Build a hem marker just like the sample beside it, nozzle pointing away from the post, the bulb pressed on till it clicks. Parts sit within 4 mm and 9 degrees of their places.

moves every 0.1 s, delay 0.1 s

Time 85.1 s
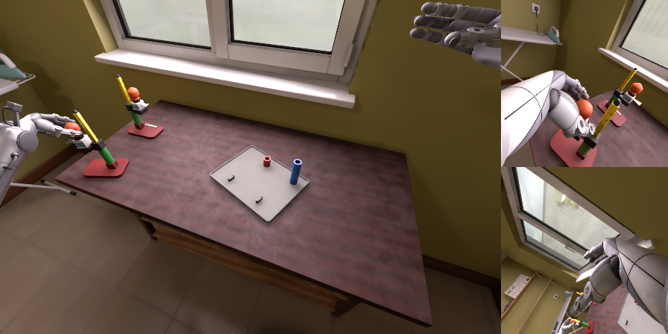C545 R571520344403492521521502598104t509490633i525612635m507613635r489613631e650580252 L355605398552563559575500434053t513484634i526415635m507415635r489457571e366604269

hold
hold
L493491490
L485481481
L481469471
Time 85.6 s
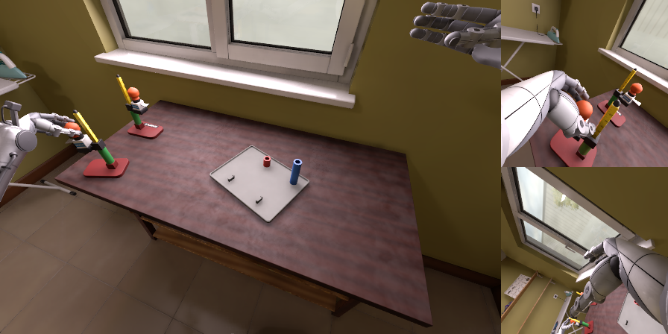C545 R571520344403492521521502598104t509490633i525612635m507613635r489613631e650580252 L353603395551563559575500434053t513484634i526415635m507415635r489457571e364602265

L483462466e480478475
L488458466
L494458469500501500500
L498465476
L499474482
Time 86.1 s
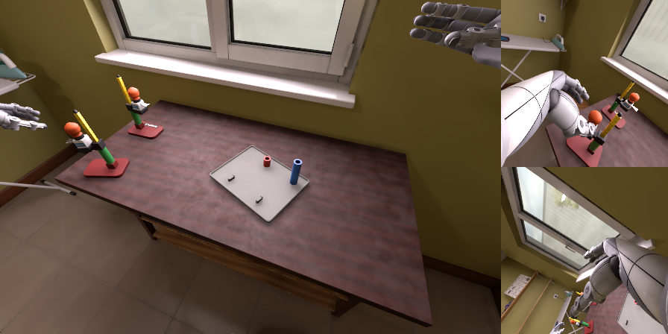C545 R571520344403492521521502598104t509490633i525612635m507613635r489613631e650580252 L347584380551562559575500434053t513484634i526415635m507415635r489457571e356593254

L500485489
hold
hold
hold
hold
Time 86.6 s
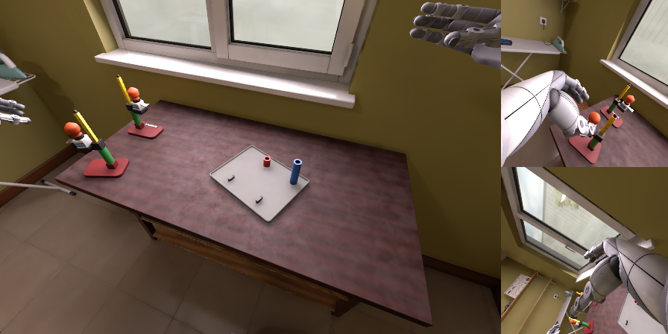C545 R571520344403492521521502598104t509490633i525612635m507613635r489613631e650580252 L346579377552562558575500434053t513484634i526415635m507415635r489457571e355591253

hold
hold
hold
hold
hold
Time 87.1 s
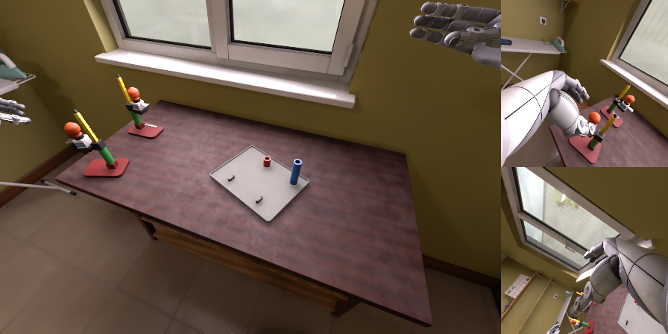C545 R571520344403492521521502598104t509490633i525612635m507613635r489613631e650580252 L346579377552562558575500434053t513484634i526415635m507415635r489457571e355591253

done
